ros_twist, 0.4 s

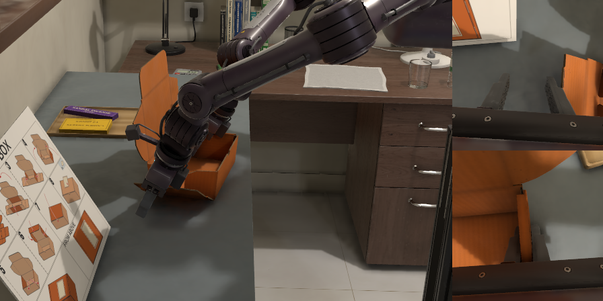R 567 -63 23, 50 -7 -86, -14 -99 0, 9. L 609 324 64, 41 -18 -89, -14 -98 14, 50. Base. Camera 347 1622 739, 7 -92 -39, -100 -9 2

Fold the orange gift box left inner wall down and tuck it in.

right_twist: {linear: {x: 0.000, y: 0.000, z: 0.007}, angular: {x: 0.00, y: 0.00, z: 0.00}}
right_gripper: {position: 0.005}
left_twist: {linear: {x: -0.006, y: -0.023, z: 0.015}, angular: {x: -0.06, y: 0.01, z: 0.01}}
left_gripper: {position: 0.049}
cmd_vel: {linear: {x: 0.000, y: 0.000}, angular: {z: 0.000}}
